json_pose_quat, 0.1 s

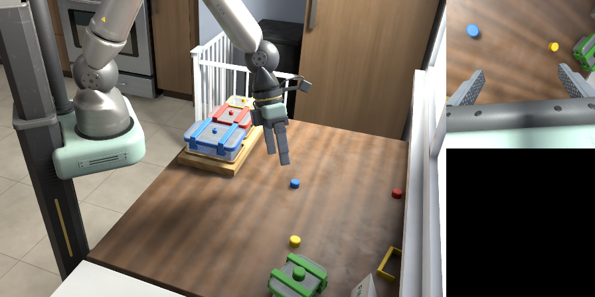R 387 -383 141, 5 -39 -92, -22 -90 37, 108. Base. Camera -36 -1087 686, 31 78 -55, 93 -37 1
{"arm": {"position": [0.387, -0.383, 0.141], "rotation": [0.196, 0.974, -0.104, 0.047], "gripper": 0.108}, "base": [0.000, 0.000, 0.000]}

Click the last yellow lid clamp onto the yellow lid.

{"arm": {"position": [0.409, -0.441, 0.133], "rotation": [0.200, 0.953, -0.201, 0.103]}}
